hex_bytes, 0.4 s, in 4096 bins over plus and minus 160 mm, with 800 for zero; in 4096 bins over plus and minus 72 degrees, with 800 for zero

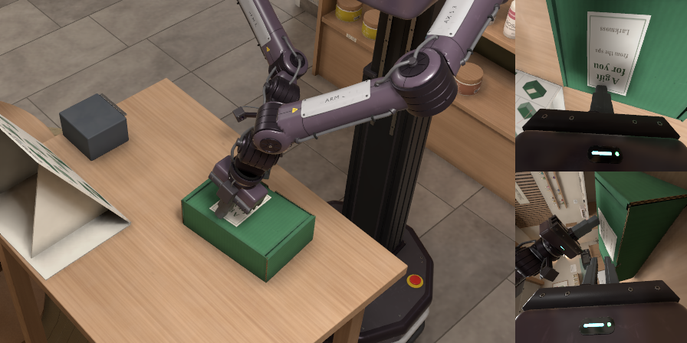R 53 1274 1237, -19 22 -96, 10 97 21, 12. L -35 1292 1135, -34 94 7, 72 31 -62, 0. Base. Camera 1385, 2 72 70, 100 -3 0

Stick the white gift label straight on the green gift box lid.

8CD72F9BD65B8057ADE3B800800800800800800FFF800800800
